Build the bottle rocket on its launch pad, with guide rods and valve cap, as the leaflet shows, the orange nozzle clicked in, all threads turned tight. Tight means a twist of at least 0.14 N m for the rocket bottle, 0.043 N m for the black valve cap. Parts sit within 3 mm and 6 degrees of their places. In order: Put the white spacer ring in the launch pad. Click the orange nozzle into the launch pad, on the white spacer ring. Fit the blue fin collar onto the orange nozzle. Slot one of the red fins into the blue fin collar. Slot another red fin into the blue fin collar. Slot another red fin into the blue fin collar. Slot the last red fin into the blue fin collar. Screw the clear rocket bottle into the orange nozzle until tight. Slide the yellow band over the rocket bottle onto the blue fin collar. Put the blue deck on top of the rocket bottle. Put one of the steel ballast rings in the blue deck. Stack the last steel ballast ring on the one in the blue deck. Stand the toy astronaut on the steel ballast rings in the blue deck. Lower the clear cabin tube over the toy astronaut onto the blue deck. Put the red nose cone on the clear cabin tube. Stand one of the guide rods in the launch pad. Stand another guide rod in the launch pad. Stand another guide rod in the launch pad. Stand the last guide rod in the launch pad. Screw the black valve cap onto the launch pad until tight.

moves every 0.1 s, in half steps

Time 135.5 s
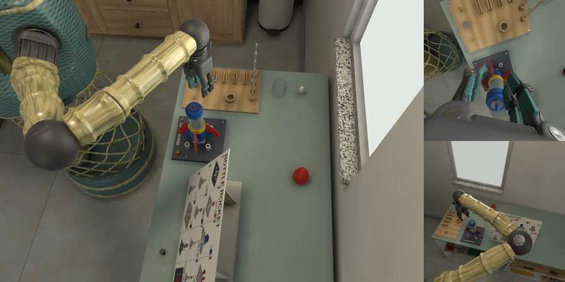C562 R479748435501600498574498433048e402674341

R488558586502500499500e557478546
R480560587e556480549
R474558588e557480553
R474558588e559482557
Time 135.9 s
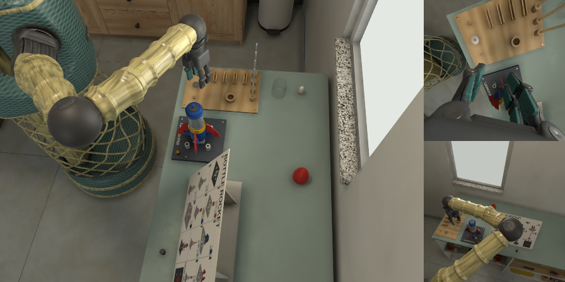C562 R475759452501600498575498433048e415669353

R474560586e560486562
R475560584e562490566
R477566579e564496567
R481576569e563508566
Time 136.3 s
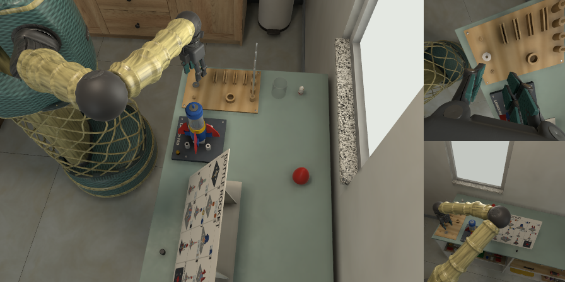C562 R469775472501600498575498434048e429666368

R483584552503500501500e556518555
R489584531e547526541
R493570517e536528526
R496552506e521524514
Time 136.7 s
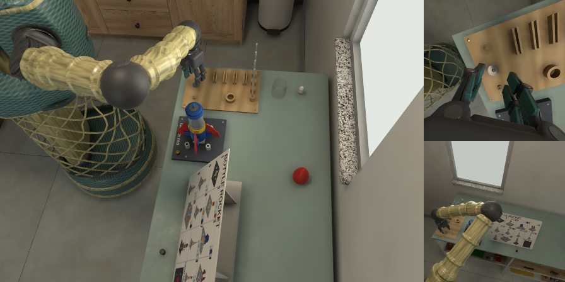C562 R468790478500600499575499434048e440670378

R498534501e513518506
R500518500
R500508500
R498504501
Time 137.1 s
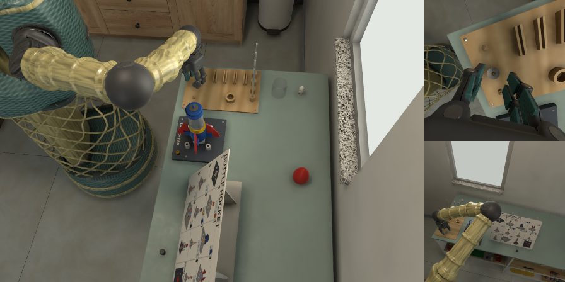C562 R468795478500600499575499434048e442673379

hold
hold
hold
R499510503
R497522505
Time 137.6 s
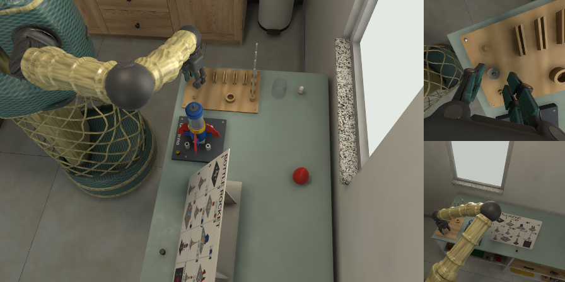C562 R467796478500600499575500434048e442673380

R499528504
R501526502
R500520500
R500512500e504512499
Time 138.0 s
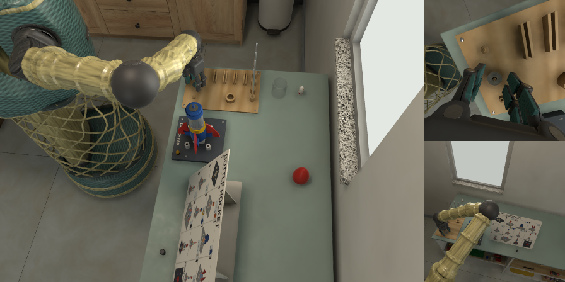C562 R467801479500600499575500434048e445675382

R500506500
hold
R498498501500500500476
hold
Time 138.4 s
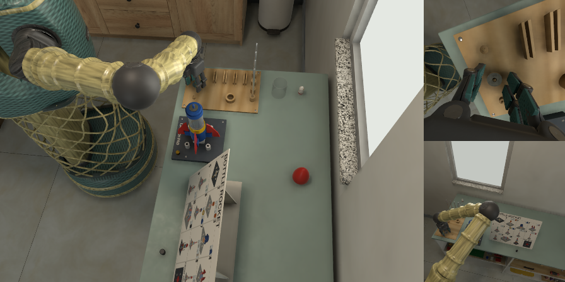C562 R467802479500600499575500434044e445676382

R501500502
hold
R500500500500500500496
hold
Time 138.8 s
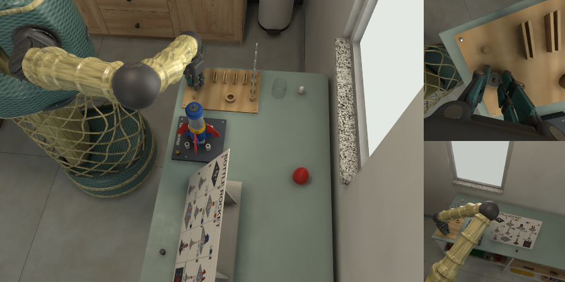C562 R467802479500600499575500434025e445676382

hold
hold
R500484500
R501466497
R504446486e472480471
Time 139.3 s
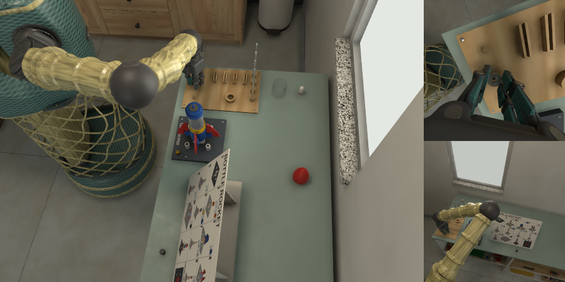C562 R467799478500600499575499434025e443674381

R507434470e459482452
R512426448e443482436
R517422431e431486426
R522422425500500500500e427492425
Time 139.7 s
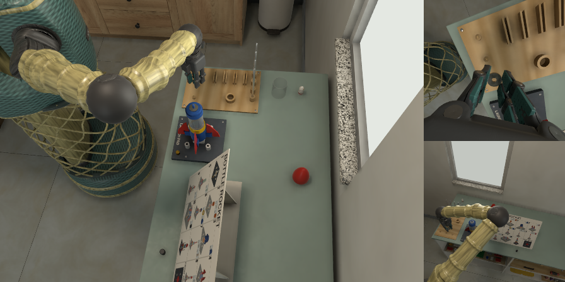C562 R470783468500600500575500434025e431671367

R522422425e429496431
R521422424e431498436
R521422424e435504441
R521422424e439508448
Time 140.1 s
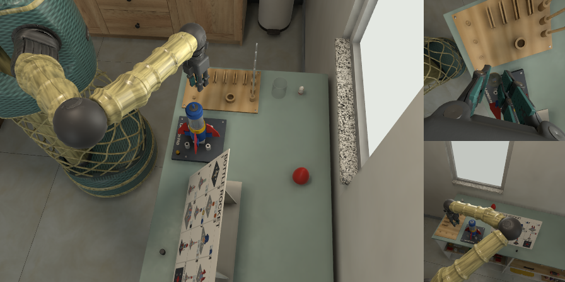C562 R475765451501600501575500434025e415671352

R521424424e443512453
R519422422e443514455
R511422423e444516457
R496422423
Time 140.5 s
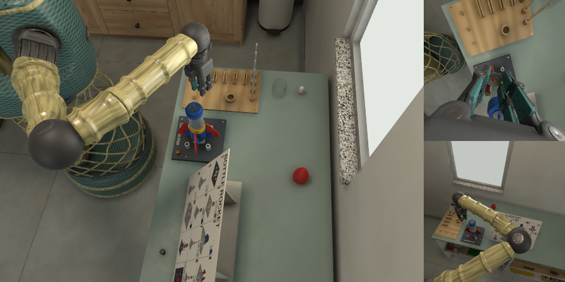C562 R479748434501600501575500433025e402675341

R481424424
R472432427
R468446435498498501500
R477484457
